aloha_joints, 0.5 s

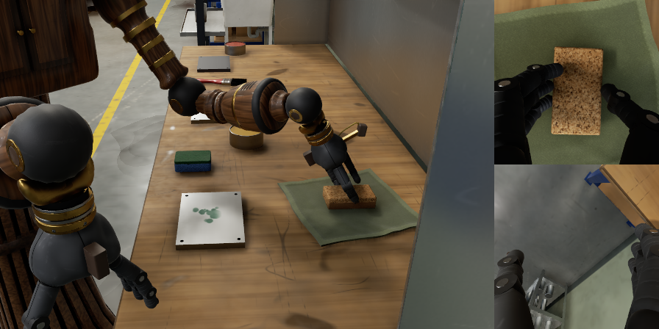R joints 53 0 61 0 -114 -90, 699 -236 181, 0 0 -100, 0 100 0, 126, tips 0 -75 145, 23 74 147, 0 74 147, -23 74 147. L joints 23 17 81 -4 -81 130, 655 445 45, 36 35 -87, 70 -72 0, 56, tips 0 39 145, 23 -24 145, 0 -35 147, -23 -35 147. Torso joints 863. Camera 1120 -424 614, -59 66 -47, 74 67 0
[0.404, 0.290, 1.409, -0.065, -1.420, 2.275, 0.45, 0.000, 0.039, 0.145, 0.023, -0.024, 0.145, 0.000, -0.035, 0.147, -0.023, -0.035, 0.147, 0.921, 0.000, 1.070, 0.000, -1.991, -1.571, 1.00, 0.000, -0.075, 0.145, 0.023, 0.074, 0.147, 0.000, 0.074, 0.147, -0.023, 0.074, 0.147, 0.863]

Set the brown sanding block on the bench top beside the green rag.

[0.494, 0.189, 1.426, -0.152, -1.511, 2.229, 0.33, 0.000, 0.024, 0.142, 0.023, -0.024, 0.145, 0.000, -0.024, 0.145, -0.023, -0.023, 0.145, 0.922, 0.000, 1.067, 0.001, -1.990, -1.571, 1.00, 0.000, -0.075, 0.145, 0.023, 0.074, 0.147, 0.000, 0.074, 0.147, -0.023, 0.074, 0.147, 0.863]
